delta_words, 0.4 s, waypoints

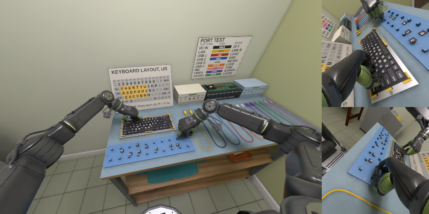R 130 508 349, 0 100 1, -98 0 -18, 0, tips 18 37 106, 20 53 108, 7 43 66, -10 40 58, -21 40 53. L -169 501 440, 0 100 -1, -98 0 -18, 14, tips 18 -26 107, 17 -68 108, 7 -43 74, -10 -40 66, -21 -39 59. Base. Camera 516, 0 64 77, 100 0 0

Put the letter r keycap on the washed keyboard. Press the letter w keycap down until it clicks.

R down 1t501507497i500494497m500501496r500502498l500501499 L left 6 tipaway 1 tipleft 2 open 2t500500499i500500500m500500500r500501500l500500499 B500500500
